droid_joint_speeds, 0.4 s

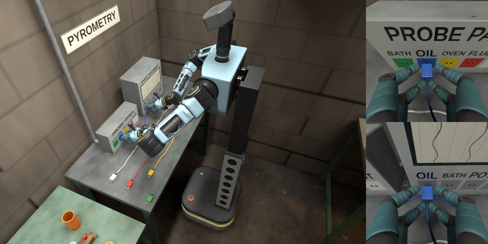R joints 59 23 -111 93 -4 -69 -159, 520 -62 929, 82 1 -57, 1 -100 -1, 26, tips 19 -21 131, 19 21 131, -19 9 130, -19 -8 130. L joints 49 56 -99 103 -18 -49 -163, 519 241 929, 82 -1 -57, -1 -100 0, 26, tips 19 21 131, 19 -21 131, -19 -8 131, -19 9 131. Torso joints 867. Base. Camera -180 979 1988, 29 -65 -70, -92 -40 -1

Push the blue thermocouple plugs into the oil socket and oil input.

[0.02, -0.07, 0.03, -0.22, 0.07, 0.17, -0.04, 0.76, 0.000, 0.000, 0.000, 0.000, 0.000, 0.000, 0.000, 0.025, 0.020, 0.000, -0.029, 0.020, 0.06, -0.12, 0.02, -0.21, 0.11, 0.11, -0.05, 0.77, 0.000, 0.000, 0.000, 0.000, 0.000, 0.000, 0.000, -0.032, 0.013, 0.000, 0.027, 0.015, 0.000, -0.002, 0.000, 0.001]
